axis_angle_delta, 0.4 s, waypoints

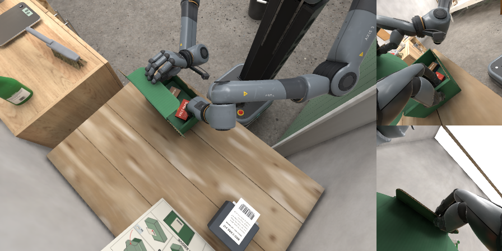R 649 -26 219, 98 3 -17, 17 0 98, 0, tips 17 38 123, 24 53 125, 6 54 125, -13 54 121. L 567 112 60, 0 0 -100, 0 100 0, 4, tips 17 -38 123, 24 -58 124, 6 -58 124, -14 -58 119. Base. Camera 783 318 754, -20 -27 -94, -76 65 -2

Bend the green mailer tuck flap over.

right position: -2.9 -0.2 2.1; rotation: -0.02 1.00 -0.02 17.7; thumb: 0.2 1.6 -0.6; index: -0.1 -1.0 -0.4; middle: 0.0 -0.7 -0.3; ring: 0.0 -0.2 -0.1
left position: -0.1 0.0 -0.7; rotation: 0.40 0.86 -0.31 0.6; gripper: 0.0; thumb: 0.2 -2.5 -1.1; index: -0.2 1.9 -0.9; middle: 0.0 0.6 -0.2; ring: 0.0 0.3 -0.1
base: 0.0 0.0 0.0
